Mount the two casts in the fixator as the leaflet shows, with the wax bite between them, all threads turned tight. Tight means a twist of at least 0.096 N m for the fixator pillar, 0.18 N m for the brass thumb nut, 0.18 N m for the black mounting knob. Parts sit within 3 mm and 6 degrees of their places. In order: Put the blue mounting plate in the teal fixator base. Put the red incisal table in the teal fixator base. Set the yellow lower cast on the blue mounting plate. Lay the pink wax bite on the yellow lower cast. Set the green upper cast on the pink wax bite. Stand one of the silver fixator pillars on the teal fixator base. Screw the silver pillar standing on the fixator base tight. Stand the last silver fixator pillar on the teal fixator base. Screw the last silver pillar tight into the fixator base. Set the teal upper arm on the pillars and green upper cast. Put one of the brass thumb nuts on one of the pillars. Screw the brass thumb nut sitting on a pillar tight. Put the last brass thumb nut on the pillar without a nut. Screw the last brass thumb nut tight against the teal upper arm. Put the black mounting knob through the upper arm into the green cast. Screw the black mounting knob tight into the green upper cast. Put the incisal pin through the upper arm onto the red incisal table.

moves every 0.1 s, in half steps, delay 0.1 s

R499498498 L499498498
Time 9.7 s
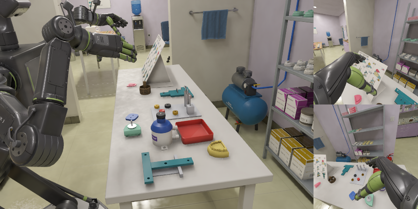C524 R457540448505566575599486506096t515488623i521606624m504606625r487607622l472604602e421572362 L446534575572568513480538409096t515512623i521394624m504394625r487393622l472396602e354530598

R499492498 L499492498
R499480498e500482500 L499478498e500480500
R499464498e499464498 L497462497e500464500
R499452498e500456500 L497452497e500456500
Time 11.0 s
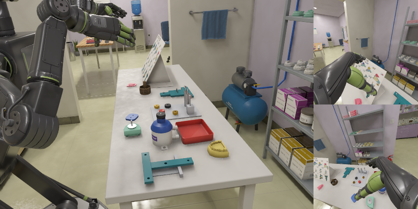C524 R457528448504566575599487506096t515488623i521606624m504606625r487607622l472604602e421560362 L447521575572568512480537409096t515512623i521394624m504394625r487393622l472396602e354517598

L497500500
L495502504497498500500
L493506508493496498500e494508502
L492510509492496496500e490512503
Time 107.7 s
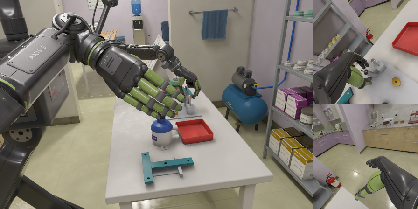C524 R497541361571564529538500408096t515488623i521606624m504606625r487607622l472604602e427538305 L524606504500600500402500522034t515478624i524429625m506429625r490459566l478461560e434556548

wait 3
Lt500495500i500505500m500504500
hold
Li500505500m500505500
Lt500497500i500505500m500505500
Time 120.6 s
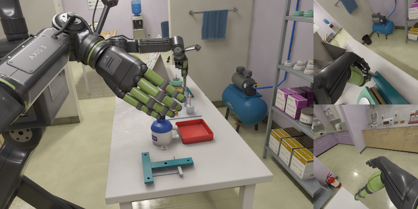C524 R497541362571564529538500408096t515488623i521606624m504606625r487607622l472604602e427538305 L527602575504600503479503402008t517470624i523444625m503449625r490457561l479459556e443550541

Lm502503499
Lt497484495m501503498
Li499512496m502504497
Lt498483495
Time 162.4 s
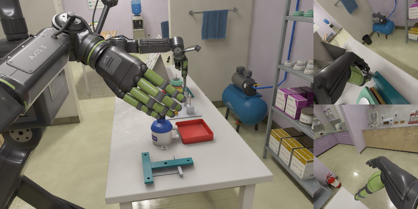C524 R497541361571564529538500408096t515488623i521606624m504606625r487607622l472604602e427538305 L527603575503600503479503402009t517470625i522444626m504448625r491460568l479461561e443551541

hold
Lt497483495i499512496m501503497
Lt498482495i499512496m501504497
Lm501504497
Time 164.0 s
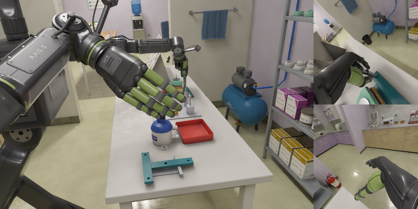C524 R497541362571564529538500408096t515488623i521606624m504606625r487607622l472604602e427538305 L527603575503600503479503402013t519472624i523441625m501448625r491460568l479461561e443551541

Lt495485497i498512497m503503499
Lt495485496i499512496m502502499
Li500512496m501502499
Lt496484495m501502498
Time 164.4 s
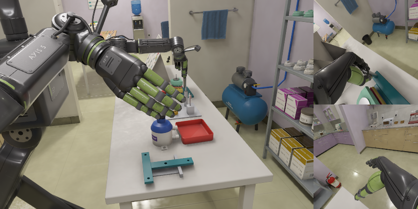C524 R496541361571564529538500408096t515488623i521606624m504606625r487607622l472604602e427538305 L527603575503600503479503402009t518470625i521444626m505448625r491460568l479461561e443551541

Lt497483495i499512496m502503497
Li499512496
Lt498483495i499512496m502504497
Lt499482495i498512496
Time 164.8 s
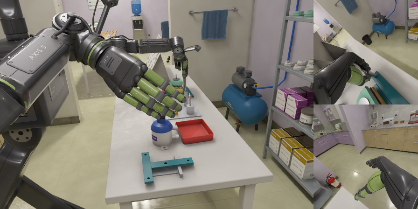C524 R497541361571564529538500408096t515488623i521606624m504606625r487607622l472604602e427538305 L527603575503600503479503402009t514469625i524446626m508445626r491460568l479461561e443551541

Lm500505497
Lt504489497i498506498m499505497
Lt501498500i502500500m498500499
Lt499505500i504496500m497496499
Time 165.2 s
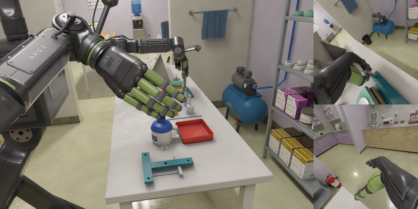C524 R497541361571564529538500408096t515488623i521606624m504606625r487607622l472604602e427538305 L527603575503600503479503402008t510468624i527449626m510443626r491460568l479461561e443551541

Lt499505500
Lt501504500i501495500m497499500
Lt504503500i499496501m496501501
Lt505501500i497496500m496503500
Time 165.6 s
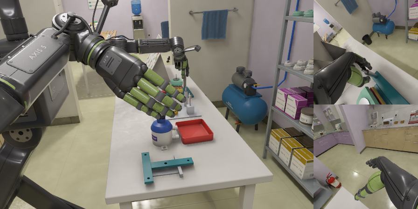C524 R497541362571564529538500408096t515488623i521606624m504606625r487607622l472604602e427538305 L527603575503600503479503402016t509473624i530445626m506439625r491460568l479461561e443551541

Lt499500500i500500499m501500500
Lt500498500i498495500m502496500r500500499
Lt502498500i496492500m502493500r499500498l500500499
Lm501494500
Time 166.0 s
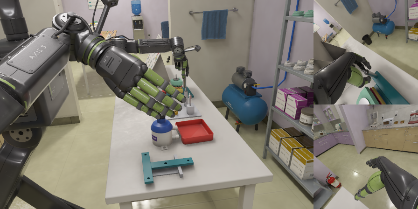C524 R497541362571564529538500408096t515488623i521606624m504606625r487607622l472604602e427538305 L527603575503600503479503402018t512474625i528442625m505440625r491460568l479461561e443551541

hold
Lt501493500i499506500m501504500
L499500498i499505500
Lt500499500i500506500m500505500
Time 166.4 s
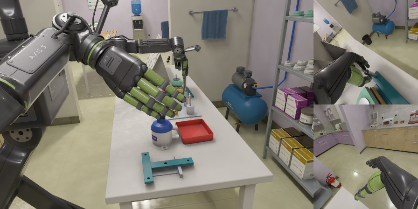C524 R497541362571564529538500408096t515488623i521606624m504606625r487607622l472604602e427538305 L527603575503600503479503402021t515472625i524436626m506435625r490460567l479460560e443551541

Li500506500m500505500
Li500506500m500505500
Li500506499m500505500
Li500501499m500505500
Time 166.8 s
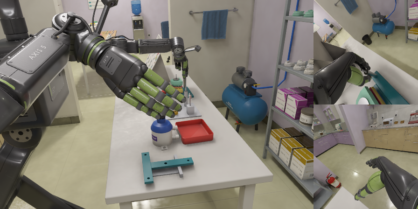C524 R497541361571564529538500408096t515488623i521606624m504606625r487607622l472604602e427538305 L527603575503600503479503402014t514472625i524443626m507442625r490460567l479460560e443551541

Lt501496499i499502499m500501500
Lt501490498i499504499m500502499r500500498l500500498
Lt501486496i498507498m499503497r500500497
Lt501488497m499504497r500500497l501500497
Lt501488497i498507498m499505498r500500497
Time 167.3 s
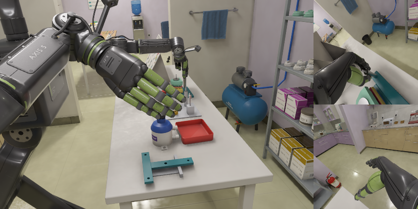C524 R497541362571564529538500408096t515488623i521606624m504606625r487607622l472604602e427538305 L527603575503600503479503402011t515470625i524445626m506444625r490460565l479460559e443551541

Lm500505498r500500497l501500498
Lr500500497l500500498
hold
Lr500500497l500500498
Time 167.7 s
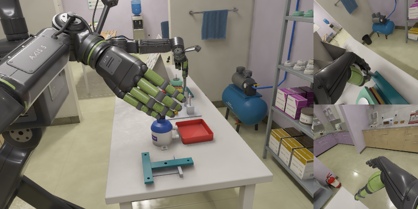C524 R497541362571564529538500408096t515488623i521606624m504606625r487607622l472604602e427538305 L527603575503600503479503402010t514470624i524445626m506444625r490460561l479460555e443551541

Lt501491497i499505498m499504498r500500502l500500501
Lt500503500i503497500m497497500r500500503l500500503
Lt500505500i503496500m497496500r500500504
Lt501504500i501496500m497497500r500500503l501500503
Lt503502500i499497500m497500500r500500503
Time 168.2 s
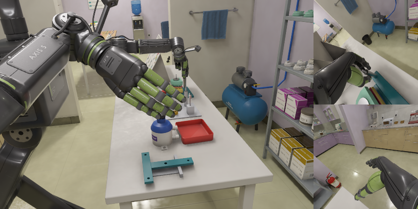C524 R497541362571564529538500408096t515488623i521606624m504606625r487607622l472604602e427538305 L527603575503600503479503402016t514473624i526442626m503442625r490461564l478460558e443551541

Lt504500500i497497500m497502500l501500502
Lt503499500i497499500m499503500r500500502
Lt501494499i497503499m501505499l500500501
Lt499486498i497509498m504508498l500500501
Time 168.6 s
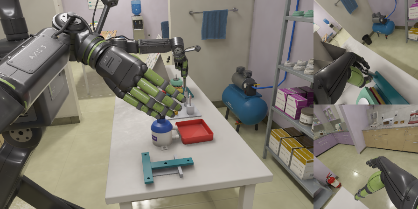C524 R497541362571564529538500408096t515488623i521606624m504606625r487607622l472604602e427538305 L527603575503600503479503402017t518474624i523440626m501444625r490461567l479460560e443551541

Lt499482496i498512497m504509497r500500501
Lt495485496i499512497m503505498l500500501
Lm502504499
Lm501503498
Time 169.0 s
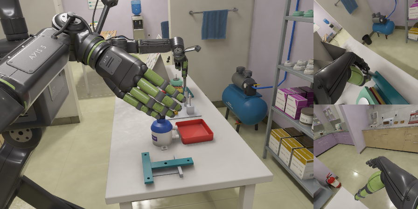C524 R497541361571564529538500408096t515488623i521606624m504606625r487607622l472604602e427538305 L527603575503600503479503402009t516470625i521444626m505447625r490461568l479461561e443551541

Lt497484495i499511496m501503498
Lt497483495i500512496m501504497r500500501
Lm502504497
Lt498483495i499512497
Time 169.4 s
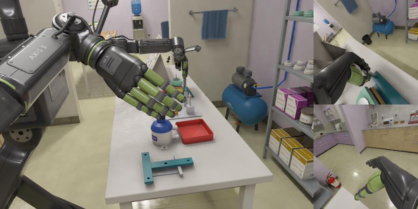C524 R497541362571564529538500408096t515488623i521606624m504606625r487607622l472604602e427538305 L527603575503600503479503402010t513470624i524446626m507445625r490461568l479460561e443551541

Lt500482495i498511497m501505497
hold
Lt500501501i502500500m501499500
Lt499504500i504498500m499496500
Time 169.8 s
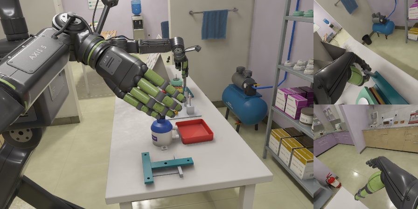C524 R497541361571564529538500408096t515488623i521606624m504606625r487607622l472604602e427538305 L527603575504600503479503402008t509469624i526448626m510442625r490461569l479460561e443551541

Lt499505500i504497500m498496500
Lt501504500i502497500m497498500
Lt505503500i498495500m495501500
Lt508501500i495494500m493504500l500500501
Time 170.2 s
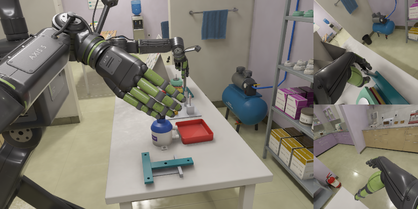C524 R497541362571564529538500408096t515488623i521606624m504606625r487607622l472604602e427538305 L527604575503600503479503402017t509474625i529445626m507439625r490461569l479460561e443551541

Lt508500500i495494500m494505500
Lt505496499i496499499m498505499
Lt501489498i496506499m502507498
Lt499483497i497511498m504509497
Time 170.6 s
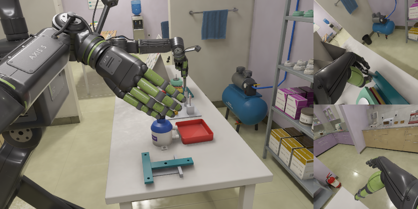C524 R497541362571564529538500408096t515488623i521606624m504606625r487607622l472604602e427538305 L527603575503600503479503402015t518472624i523441625m501445625r490461569l479460562e443551541

Lt495484496i498513497m503506498
hold
Lm502504498
Lt497485496m502504498
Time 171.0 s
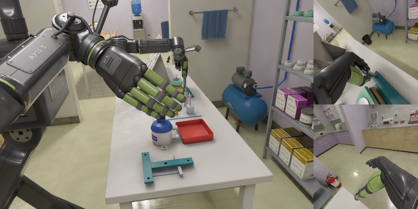C524 R497541361571564529538500408096t515488623i521606624m504606625r487607622l472604602e427538305 L527603575503600503479503402009t515470624i522444626m504447625r490461569l479460562e443551541

Lt497484495i500512496
Lt498483495m501504497
Lt498483495i499512496m502504497
Lt499482495i498512496
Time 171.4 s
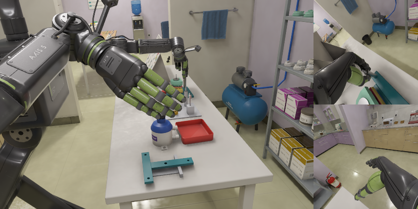C524 R497541362571564529538500408096t515488623i521606624m504606625r487607622l472604602e427538305 L527603575503600503479503402009t512470624i524446626m507444625r490461569l479460562e443551541

hold
Lt499500500i501501500m501499499
Lt500503500i503499500m499497499
Lt499505500i504497500m498496499
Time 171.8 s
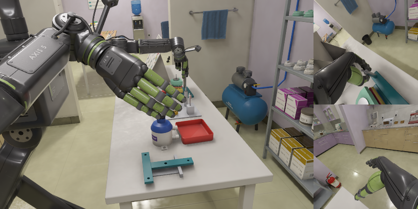C524 R497541361571564529538500408096t515488623i521606624m504606625r487607622l472604602e427538305 L527603575503600503479503402010t509470624i526448626m510441625r490461569l479460562e443551541

Lt500504500m497497500
Lt503503500i500496500m496500500
Lt507502500i496494500m494503500
Lt509501500i494494500m494505500
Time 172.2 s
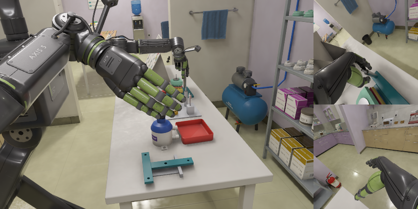C524 R497541362571564529538500408096t515488623i521606624m504606625r487607622l472604602e427538305 L527603575503600503479503402017t511474624i529444626m506439625r490461569l479460562e443551541

Lt506498500i495497500m496505500
Lt503492499i496503499m500506499
Lt500485497i497510498m503509498
Lt499482496i497512497m504509497
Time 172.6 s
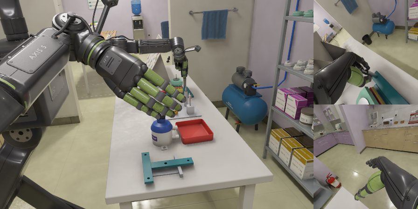C524 R497541362571564529538500408096t515488623i521606624m504606625r487607622l472604602e427538305 L527603575503600503479503402012t518471624i522442625m502446624r490461569l479460562e443551541

Lt495485497i498512497m503505499
Lt496485496m502503498
Lt496485495i500512496m501503498
Lt496484495m501503498
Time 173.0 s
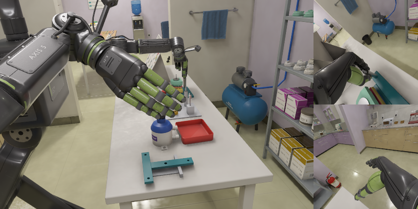C524 R497541362571564529538500408096t515488623i521606624m504606625r487607622l472604602e427538305 L527603575503600503479503402010t516470625i521444626m505447625r490461569l479460562e443551541

Li500512496m502504497
Lt497483495i500512496
Li500512496m502505497
Lt499482495i499512496m501505497
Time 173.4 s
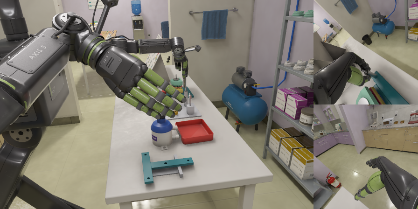C524 R497541362571564529538500408096t515488623i521606624m504606625r487607622l472604602e427538305 L527603575503600503479503402010t512470624i524446626m508444625r490461569l479460562e443551541

hold
Lt499501501i502500501m500498500
Lt500505501i504497501m498496500
Lt500505500
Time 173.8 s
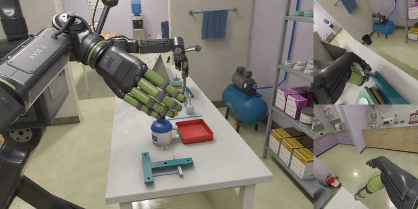C524 R497541361571564529538500408096t515488623i521606624m504606625r487607622l472604602e427538305 L527603575503600503479503402010t508469625i527448626m510441625r490461569l479460562e443551541

Lt502504500i501496500m496498500
Lt506503500i498493500m495501500
Lt509501500i496491500m493504500
Lt508500500i495493500m495505500
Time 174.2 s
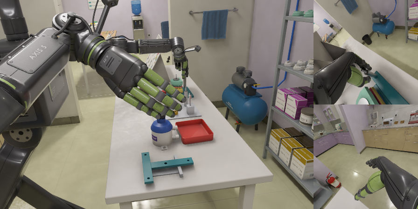C524 R497541362571564529538500408096t515488623i521606624m504606625r487607622l472604602e427538305 L527604575503600503479503402017t512474625i527445627m504439625r490461569l479460562e443551541

Lt504495499i496499499m498506499
Lt500488498i497507498m502508498
Lt499482496i497512497m504510497
Lt495484496i498512497m504506498
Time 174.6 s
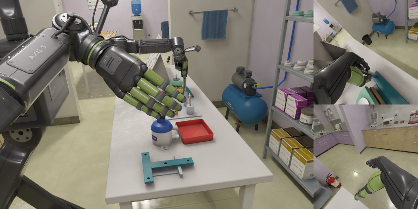C524 R497541362571564529538500408096t515488623i521606624m504606625r487607622l472604602e427538305 L527603575503600503479503402010t518470624i522443626m502448624r490461569l479460562e443551541

Lm502503498
Lm501503498
Lt496484495i500512496m501503498
hold
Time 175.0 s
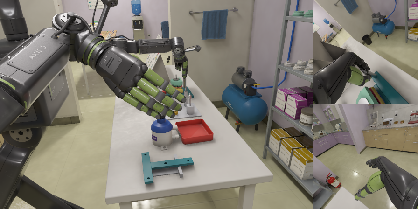C524 R497541362571564529538500408096t515488623i521606624m504606625r487607622l472604602e427538305 L527603575503600503479503402010t515470625i521444626m505446625r490461569l479460562e443551541

Lt497483495i500512496m502504497
Li499512496m502505497
Lm502505497
Lt501482495i498511496
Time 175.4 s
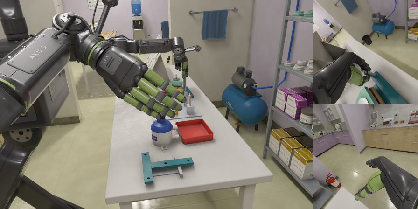C524 R497541362571564529538500408096t515488623i521606624m504606625r487607622l472604602e427538305 L527603575503600503479503402009t511469624i525447626m508444625r490461569l479460562e443551541

Lt499500500i502501500m501499499
Lt499503500i504499500m499496499
Lt499505500i504497500m498495499
Lt501504500i502497500m497497500
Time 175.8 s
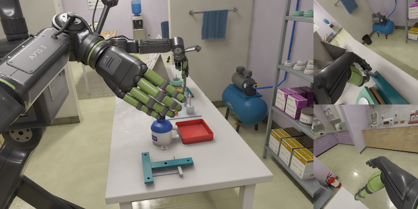C524 R497541361571564529538500408096t515488623i521606624m504606625r487607622l472604602e427538305 L527603575503600503479503402012t509471624i528448626m509440624r490461569l479460562e443551541

Lt504503500i499495500m495500500
Lt508501500i496494500m494504500
Lt508500500i494494500m494505500
Lt506497500i495498500m497505500
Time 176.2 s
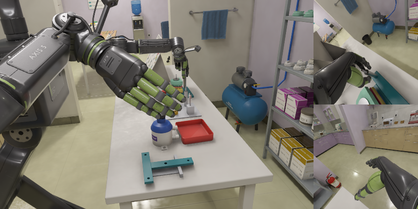C524 R497541362571564529538500408096t515488623i521606624m504606625r487607622l472604602e427538305 L527603575503600503479503402018t515474624i527442626m503441625r490461569l479460562e443551541

Lt502491499i496505499m501507499
Lt499484497i497511498m504509498
Lt499482496i497512497m504509497
Lt495485496i498512497m502504499
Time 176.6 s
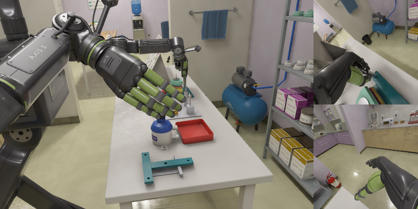C524 R497541361571564529538500408096t515488623i521606624m504606625r487607622l472604602e427538305 L527603575503600503479503402009t517470624i522443626m504447624r490461569l479460562e443551541

Lm501503498
Li500512496m501503498
Lt496484495
Lt497483495i500512496m502504497
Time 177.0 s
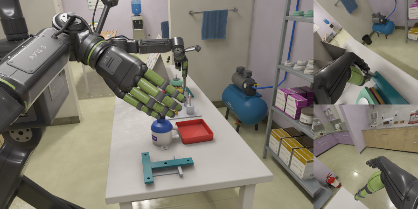C524 R497541361571564529538500408096t515488623i521606624m504606625r487607622l472604602e427538305 L527603575503600503479503402010t515470625i521444626m505446625r490461569l479460562e443551541

Li500512496
Lt498483495i500512496m502505497
Lt499482495i499512496
Lm500506497
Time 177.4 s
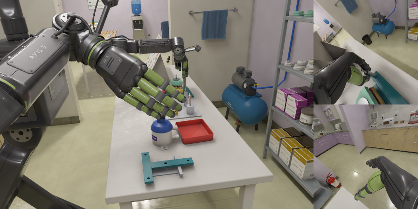C524 R497541362571564529538500408096t515488623i521606624m504606625r487607622l472604602e427538305 L527603575503600503479503402009t510469624i525448626m509443625r490461569l479460562e443551541

Lt500502500i502499500m500498499
Lt500505501i504496501m498496500
hold
Lt503504500i501496500m496499500
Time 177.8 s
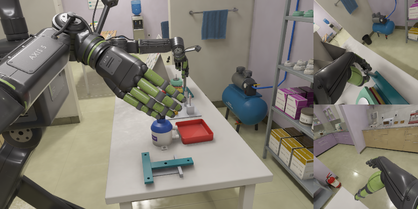C524 R497541361571564529538500408096t515488623i521606624m504606625r487607622l472604602e427538305 L527603575503600503479503402013t509471625i529447626m509440625r490461569l479460562e443551541

Lt506503500i497495500m494502500
Lt509501500i494494500m493504500
Lt507499500i494496500m495505500
Lt503494499i496501499m499506499
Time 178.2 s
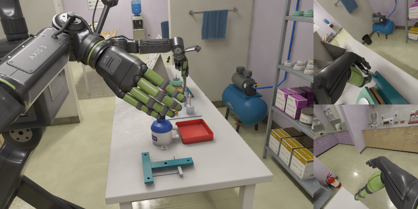C524 R497541362571564529538500408096t515488623i521606624m504606625r487607622l472604602e427538305 L527603575503600503479503402018t516474625i525441626m502442625r490461569l479460562e443551541

Lt500486497i497508498m503508497
Lt499482495i497512497m504510496
Lt495485496i498512497m503505498
hold
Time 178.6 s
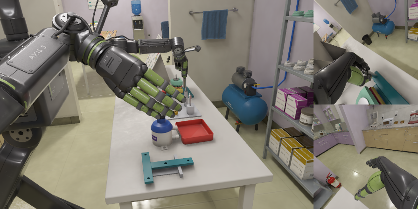C524 R497541362571564529538500408096t515488623i521606624m504606625r487607622l472604602e427538305 L527603575503600503479503402009t517470624i521443626m504448624r490461569l479460562e443551541

Lt496485496m502503499
Lt497484495i500511496
Lt497483495i500511496
Li500512496m502504497
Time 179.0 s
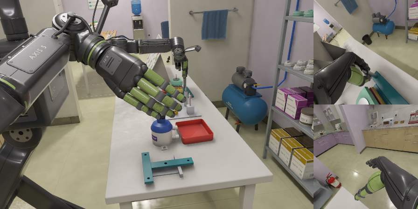C524 R497541362571564529538500408096t515488623i521606624m504606625r487607622l472604602e427538305 L527603575503600503479503402010t514470625i523445626m506446625r490461569l479460562e443551541

Lt498482495
Li498511497
Li497511497m500505497
Lt499501500i501500500m501499500
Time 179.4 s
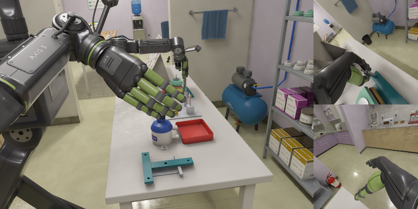C524 R497541362571564529538500408096t515488623i521606624m504606625r487607622l472604602e427538305 L527603575503600503479503402008t510469624i526448626m509443625r490461569l479460562e443551541

Lt499504500i504498500m499496500
Lt499505500i504497500m498496500
Lt501503500i503495500m497497499
Lt505502500i499492500m495501499
